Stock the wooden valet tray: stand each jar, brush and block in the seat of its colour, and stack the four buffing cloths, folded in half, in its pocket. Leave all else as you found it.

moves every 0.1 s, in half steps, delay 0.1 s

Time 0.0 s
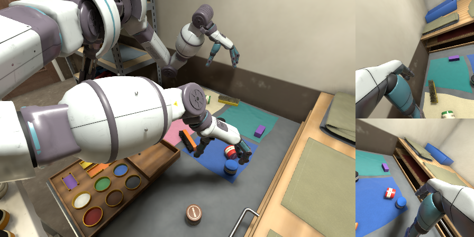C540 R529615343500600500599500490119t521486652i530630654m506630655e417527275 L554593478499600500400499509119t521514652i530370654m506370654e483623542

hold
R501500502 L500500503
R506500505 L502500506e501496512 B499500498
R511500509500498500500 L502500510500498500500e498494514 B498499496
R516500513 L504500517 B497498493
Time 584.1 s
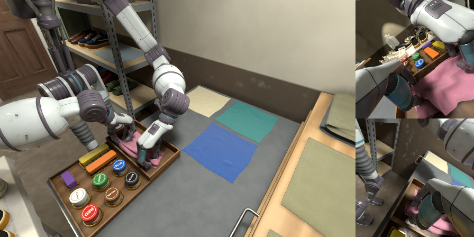C540 R432640388484598491566517573025t521536653i530581655m506581655e325574320 L466641362494599490567512573025t521464653i530419655m506420655e468587493

R500492500i500499500 L500492500
R500484500502500499500 L500484500502500499500
R501478502 L501478502
R501476502503500498500 L501474502503500498500
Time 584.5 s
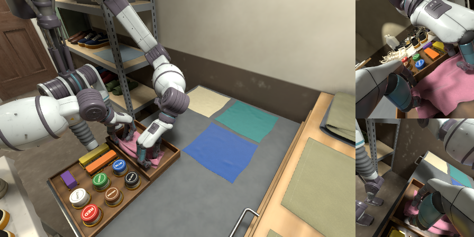C540 R432638388485598491566517574025t521535653i530581654m506581655e325574319 L466639362494599490567511573025t521465653i530419654m506420655e469587493

R501474502502500496500 L503474500
R501474502502500496500 L504472499503500498500
R501474504502500496500 L504474499504500499500
R501476504502500496500 L504474499504500499500
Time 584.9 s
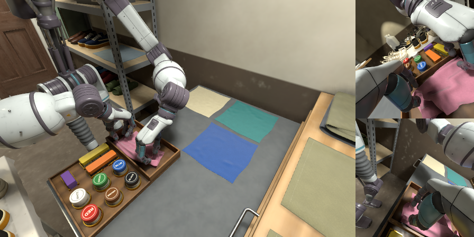C540 R432633389487599493566514574025t521535653i530580654m506581655e325573318 L466634362495600492567509574025t521465653i530419654m506420655e471585493

R501474504502500496500 L504476499504500499500
R501474504502500496500 L507474500503500498500
R502474506502500496500 L509472499503500498500
R500476507504500495500 L509474499
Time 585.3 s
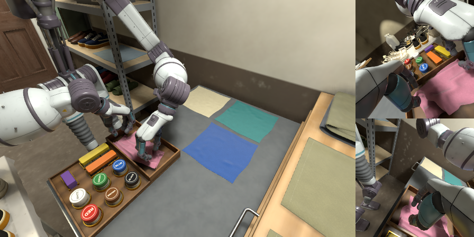C540 R432628390490599494566511574025t521535653i530580654m506581655e324571317 L467629362497600495567506574025t521465653i530419654m506420655e474584492

R502478506 L507478500504500499500
R501482504502500496500 L507482500
R501486504 L504486499
R500492503500500497500 L503492500
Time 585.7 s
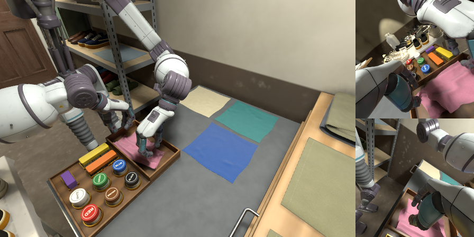C540 R433623391493600496567508574025t521535653i530580654m506581655e323571316 L469625362497600497567504574025t521465653i530419654m506420655e476582490

hold
hold
hold
R502504499t500498500i500502500m500502500 L500502500t500502500i500498500m500498499
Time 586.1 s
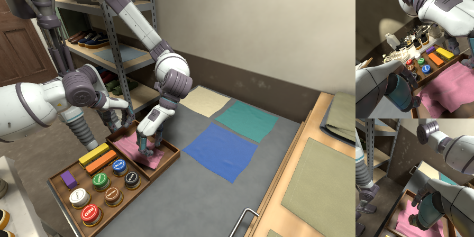C540 R433622391494600496567507574025t521535653i530580654m506581655e323570316 L469623362497600497567504574025t521465653i530419654m506420655e476582490

R500508497t500495500i500505500m500505500 L500506500t500506500i500495500m500494499
R500514497498500501500t500493500i500507500m500506500 L499514498498500501500t500507500i500493500m500493500
R502520496m500505500 L497522500497500502500i500495500
R504528495497500500500 L497528500497500502500
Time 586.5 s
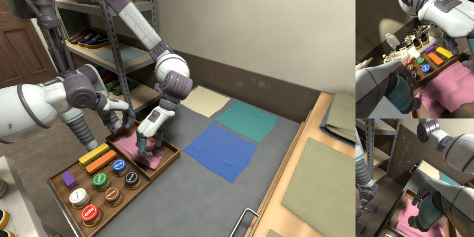C540 R433624391494600495567508574036t521530653i530586654m506586655e323571316 L469625362497600496567505574037t521470653i530414654m506414654e476582490

R505532494496500501500 L497532500495500503500
R505536494 L496534498495500503500
R505534494 L496538501496500505500
R502536496497500500500 L497536500
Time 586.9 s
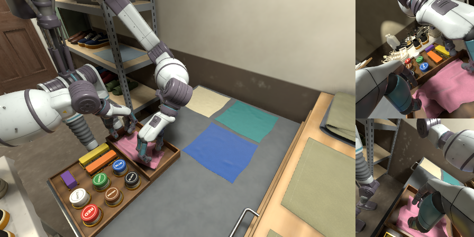C540 R434631390493600493567510574039t521528653i530588655m506588655e323572318 L468632362494600494567509574039t521472653i530412655m506412655e473584491

R502534496 L497534500498500501500
R500532497 L499530498
R499528498 L500524500
R498520501 L500518500
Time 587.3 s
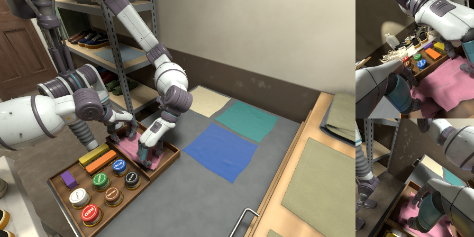C540 R434637389493599492567510574039t521528653i530588655m506588655e323573319 L468638362493599493567510574039t521472653i530412655m506412655e471586491

R500512500 L498512501
R500504500
hold
hold
hold
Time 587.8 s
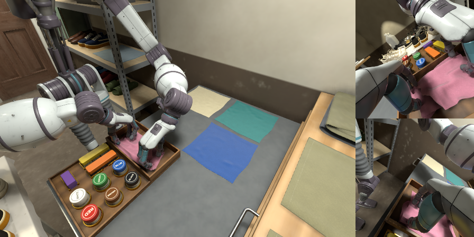C540 R434640389493599492567510574039t521528653i530588655m506588655e323574320 L468640362493599493567510574039t521472653i530412655m506412655e470586491

R500502500 L501504502
R500508500 L500508500
R500512500 L500512500
R500512500 L500512500
R500510500 L500510500
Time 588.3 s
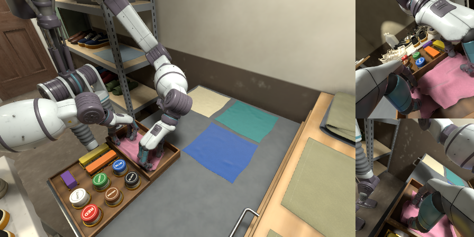C540 R434641389493599492567510574039t521528653i530588655m506588655e323574320 L468642362493599493567510574039t521472653i530412655m506412655e470586491

L500508500
R500504500
hold
R502504499 Lt500500501
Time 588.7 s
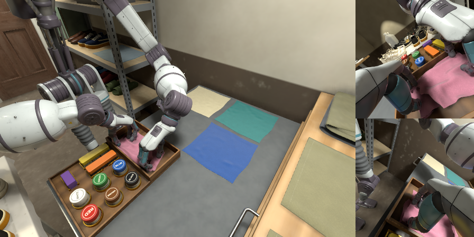C540 R434642389493599492567510574039t521528653i530588654m506588655e323574320 L468643362493600493567510574039t521472653i530412655m506412655e470586491

R502502499
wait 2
Rt500502500i500499500m500498500 Lt501498500i500501500m500502500
Rt500506500i500496500m500495500 L500504500t500494500i500505500m500505500
Rm500495500
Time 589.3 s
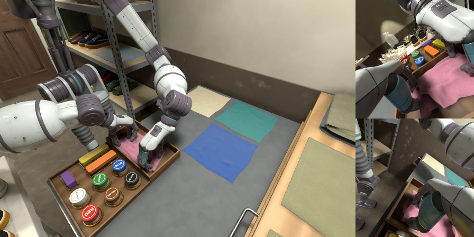C540 R434643389493599492567510574038t521529653i530587654m506587655e323574320 L468642362494600493567509574039t521471654i530412654m506413655e470586491

Rt500505500i500496500m500495500 L500502500t500494500i500505500m500505500
Rt500504500i500496500m500495500 Lt500495500i500505500m500505500
R500502500i500496500m500495500 L502502499498500501500t500495500i500505500m500505500
R500502500t500504500i500496500m500495500 Lt500495500i500505500m500505500
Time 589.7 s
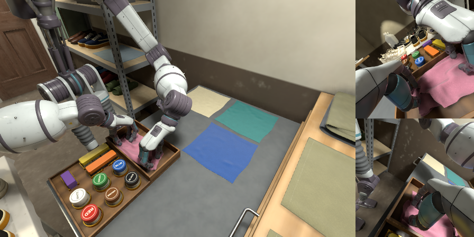C540 R434643389493599492567510574026t522535653i530582654m506581655e323574320 L468642362493600493567510574026t521465654i530419655m506419655e470586491

Rt500504500i500496500m500495500 L500504500t500495500i500505500m500505500
Rt500504500i500496500m500495500 Lt500494500i500505500m500505500
R499502498t500504500i500496500m500495500 L500502500t500494500i500505500m500505500
Rt500505500i500496500m500495500 Lt501494500i500505500m500505500
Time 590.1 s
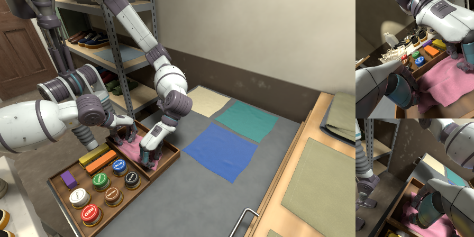C540 R434643389493599492567510574017t522539653i530577654m506575655e323574321 L468643362493599492567510574014t521459654i530425655m506425655e470586491

Rt500505500i500496500m500495500 Lt500494500i500505500m500506500
R500502500t500505500i500496500m500494500 Lt500494500i500506500m500506500
Rt500505500i500496501m500494500 L500504500t500493499i500506500m500506499
Rt500506499i500495500m500494499 Lt500492499i500506500m500507499
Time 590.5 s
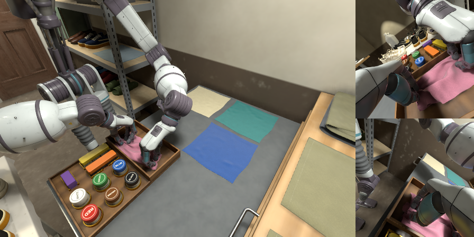C540 R434643389493599492567510574007t522543654i530573654m506569655e322574320 L468642362493599492567510574003t521454654i530431655m506431655e470586491

R502504499t500506500i500495500m500494500 L500504500t500496499i500507499m500507499
R502504499t500506500i500494500 Lt500492498i500505498m500504498
Rt499505500i500494500 L502504499t501483495i499510496m501506497
Rt499503499i500493499 Lt502474491i499515494m501508496
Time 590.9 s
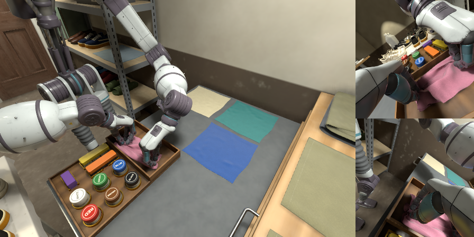C540 R434643389493599492567510574000t522548654i530567655m506563655e323574321 L468642362493599492567511574000t521453655i530435656m505434656e469586491

R499502498t500512496i500493497m500496498 Lt503473490i499518493m501508496
Rt501521493i499489495m501493496
Rt502528490i499485493m501491495
R502502499i499485494
